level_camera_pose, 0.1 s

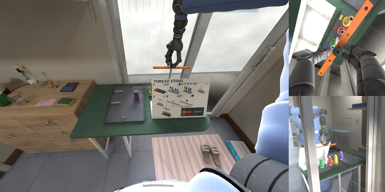R 220 332 732, 0 100 0, -48 0 88, 31, tips 0 -27 177, 15 26 178, -15 26 178. Base. Camera 637, 0 68 73, 100 0 0
R555583433500600500452500588031t500500500i500500500m500500500 B500500500

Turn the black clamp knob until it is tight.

R555583433500600500420500560031
